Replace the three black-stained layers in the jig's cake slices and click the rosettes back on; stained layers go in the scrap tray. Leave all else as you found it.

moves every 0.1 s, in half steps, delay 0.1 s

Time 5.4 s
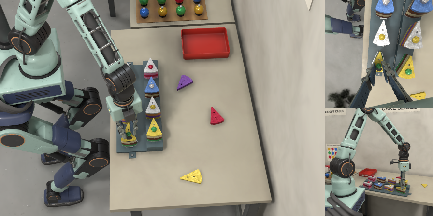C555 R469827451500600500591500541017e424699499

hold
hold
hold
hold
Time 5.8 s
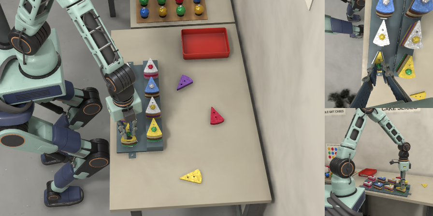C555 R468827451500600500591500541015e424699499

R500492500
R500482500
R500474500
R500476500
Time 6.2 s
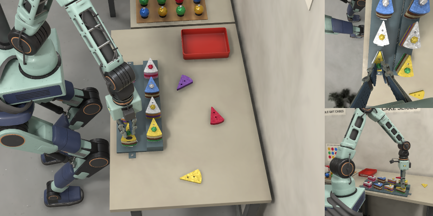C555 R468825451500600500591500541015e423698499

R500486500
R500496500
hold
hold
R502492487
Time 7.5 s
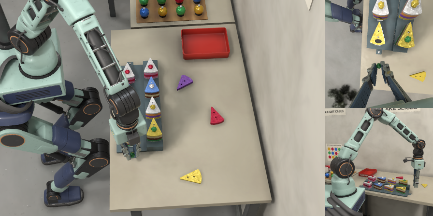C555 R473825427500600501591500541015e432706487

R502556492
R500538500
R500524500
R500514500
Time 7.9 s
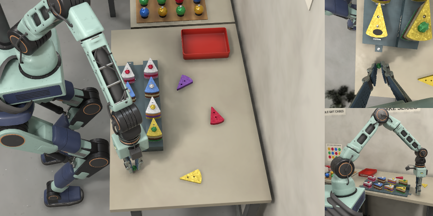C555 R474837424500600500591500541015e437712482

R500510500
hold
hold
R498502501500500500518
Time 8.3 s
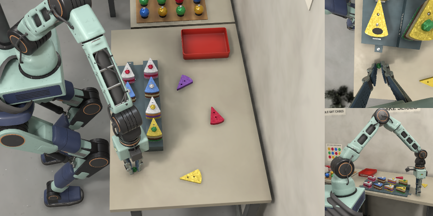C555 R474839424500600500591500541015e438713481

R498500501
hold
R501500502
hold
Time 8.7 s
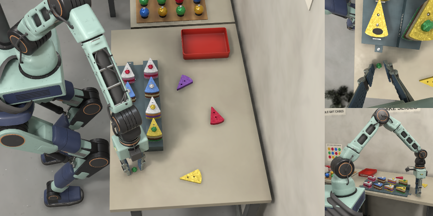C555 R474838424500600500591500541033e438713481

hold
R500496500
R500490500
R500480500
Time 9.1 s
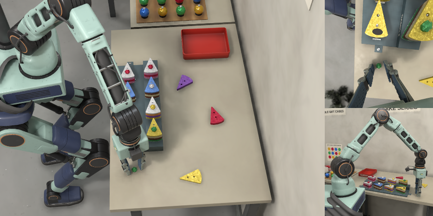C555 R474838424500600500591500541033e438712481

R500470500500500500503
R499450505
R496432516500500500522
R488432544
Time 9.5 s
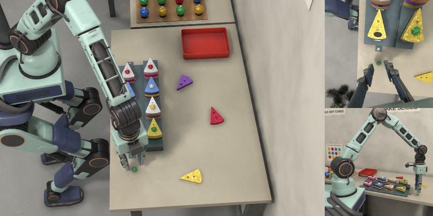C555 R474829425500600500591500541038e435709484

R481448571500500500519
R478472589
R476494590
R480508569
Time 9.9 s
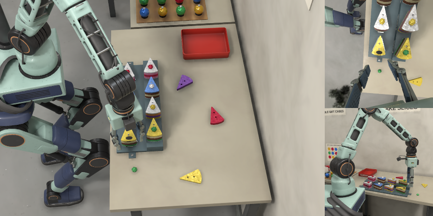C555 R470820441501600499591500541061e425700495

R486510547
R494508522
R500504507
hold
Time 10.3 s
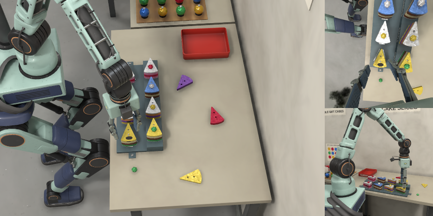C555 R467822450500600500591500541061e421697500

hold
hold
hold
R500514500
R500526500
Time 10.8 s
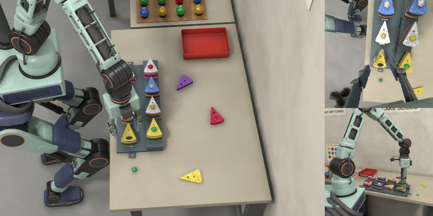C555 R467822450500600500591500541061e421697500

R500532500
R500526500
R500518500
hold
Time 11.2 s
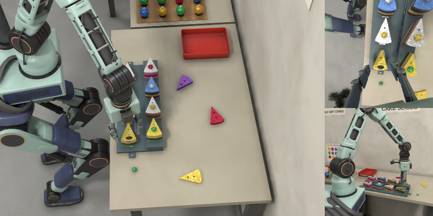C555 R467827450500600500591500541061e424699498

hold
R500500500500500500482
hold
hold
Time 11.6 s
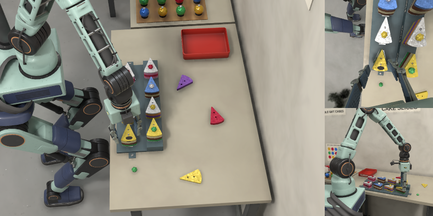C555 R467828450500600500591500541061e425699498

hold
hold
hold
R499500498500500500496
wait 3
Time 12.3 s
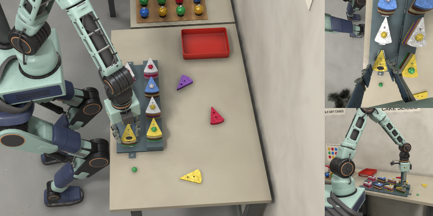C555 R467828450500600500591500541046e425699498

hold
R497484499
R501466502
R509446516
R523440535500496500500
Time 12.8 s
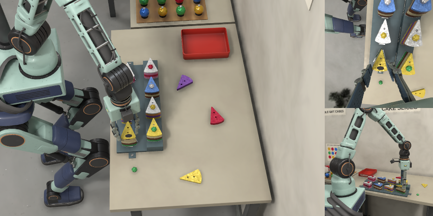C555 R468824450500600500591500541046e423698499

R540452560500492500500
R553474580501490502500
R563488593501488502500
R563498593500488500500
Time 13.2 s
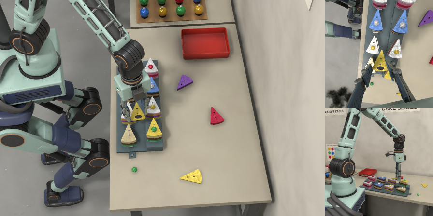C555 R477815464500600500589500546046e418695506

R560502592502488499500
R560502592502486499500
R564500595502486499500
R564500595502488499500
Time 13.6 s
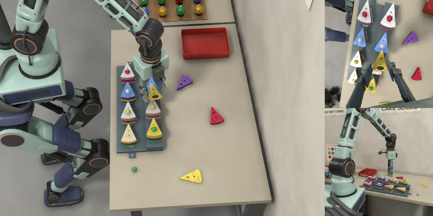C555 R491815484499600500584501555046e423696511

R560500592502488499500
R561502594502488499500
R561500594501488497500
R561500594501488497500
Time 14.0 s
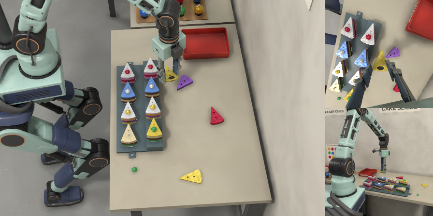C555 R505815504499600500578501562046e430699516

R561500594500488500500
R562502591500488500500
R563502593502488499500
R560500592502488499500
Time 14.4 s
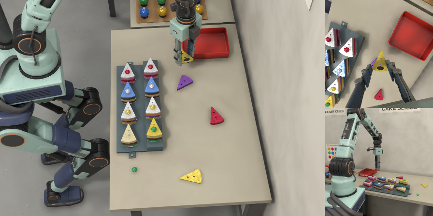C555 R518815525499600499572501569046e439705523

R561500594502486499500
R562502591501488497500
R562502591501488497500
R561506594502488499500
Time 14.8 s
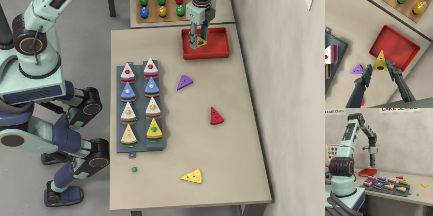C555 R532815544500600500566500575046e449714531

R555526584502488499500
R546542568501490497500
R531548545
R515542522
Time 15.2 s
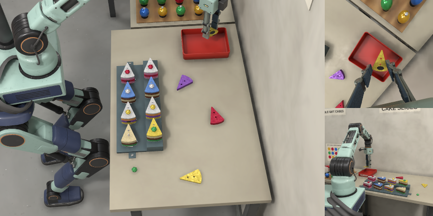C555 R543821561499600500559501581046e460729539

R505524504
hold
hold
hold
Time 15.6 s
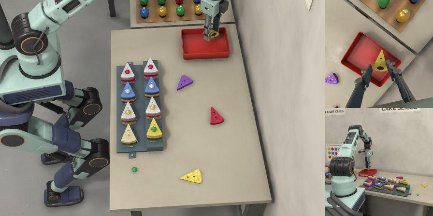C555 R544826563500600500559500580046e462733541

hold
hold
R485502497500498500500
R466504497
R452504498
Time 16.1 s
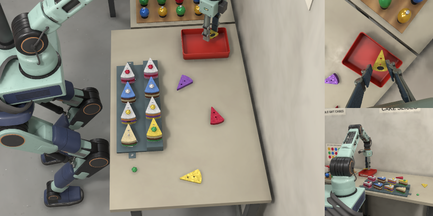C555 R542826562500600500559500581046e461732540

R447508496
R447516496
R459524496e484478493
R477536497
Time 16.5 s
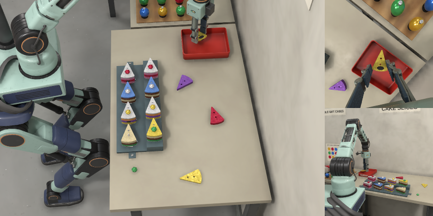C555 R531829562501600500559499581046e454722540

R492544498
R498540501
R500530500
R500516500
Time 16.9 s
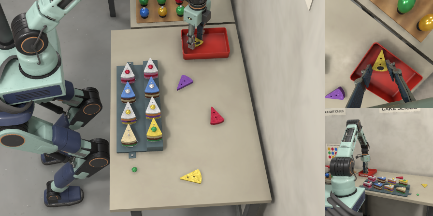C555 R529837561500600500559500581046e455724540

hold
hold
R500502500500500500511
R500500500
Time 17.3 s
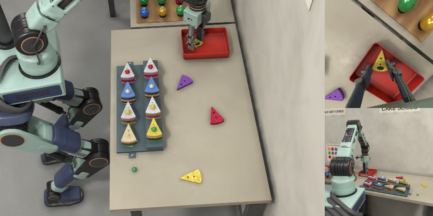C555 R529837561500600500559500581047e456724540

hold
hold
hold
R503484501
R503470501
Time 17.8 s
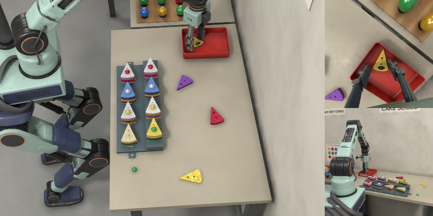C555 R529837561500600500559500581058e456724540

R500460500
R498454497
R498446480500496500500
R499442459500490500500
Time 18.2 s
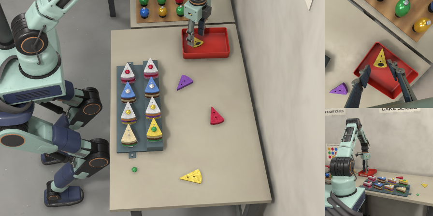C555 R529830561500600500559500581058e453721539

R498458429500484500500
R499476406500480500500
R497490391501478502500
R497498391499476503503
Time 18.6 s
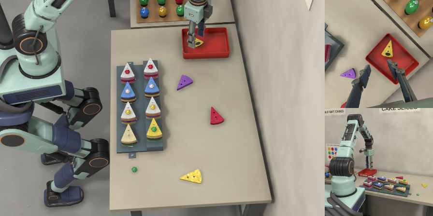C555 R528820547501600500550500587058e449715531

R498500393498476501500
R497500391500476500500
R496500389500478500500
R496500394498478501500
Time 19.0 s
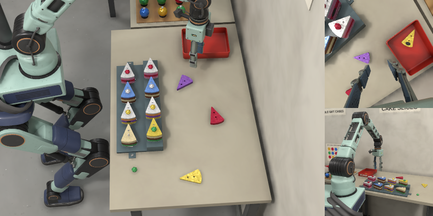C555 R527820523500600501533499594061e448712520

R497500391497476499500
R499500390499476498500
R498500393500476500500
R499500394498478501500
